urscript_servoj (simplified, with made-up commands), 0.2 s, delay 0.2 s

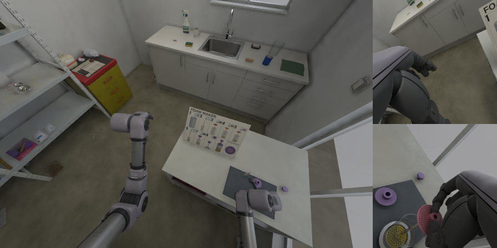R joints -19 3 112 -37 -90 79, 290 -399 169, -6 -6 -100, 17 -98 5, 4, tips 15 31 108, 22 55 110, 5 45 62, -12 43 55, -28 40 51. L joints 23 -1 107 -1 -93 0, 565 264 342, 0 0 -100, -100 0 0, 96, tips 15 12 123, 26 -105 124, 5 -106 125, -16 -106 122, -40 -102 103. Torso joints 693. Base. Camera 229 8 942, 53 6 -85, 11 -99 0
right: servoj([-0.3252, 0.0609, 1.9583, -0.6403, -1.5732, 1.3753])
right: rq_move(245)
right: set_thumb([0.015, 0.031, 0.108])
right: set_index([0.022, 0.055, 0.110])
right: set_middle([0.005, 0.045, 0.062])
right: set_ring([-0.012, 0.043, 0.055])
right: set_little([-0.028, 0.040, 0.051])
left: servoj([0.4087, -0.0237, 1.8636, -0.0234, -1.6256, -0.0078])
left: rq_move(0)
left: set_thumb([0.015, 0.012, 0.123])
left: set_index([0.026, -0.105, 0.124])
left: set_middle([0.005, -0.106, 0.125])
left: set_ring([-0.016, -0.106, 0.122])
left: set_little([-0.040, -0.102, 0.103])
set_torso([0.693])
set_base([0.000, 0.000, 0.0000])

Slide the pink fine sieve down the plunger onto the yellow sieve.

right: servoj([-0.3149, 0.0544, 1.9148, -0.6465, -1.5440, 1.3939])
right: rq_move(255)
right: set_thumb([0.017, 0.041, 0.104])
right: set_index([0.021, 0.047, 0.105])
right: set_middle([0.005, 0.044, 0.063])
right: set_ring([-0.012, 0.042, 0.056])
right: set_little([-0.027, 0.040, 0.051])
left: servoj([0.4094, -0.0234, 1.8631, -0.0225, -1.6259, -0.0074])
set_base([0.000, 0.000, 0.0002])
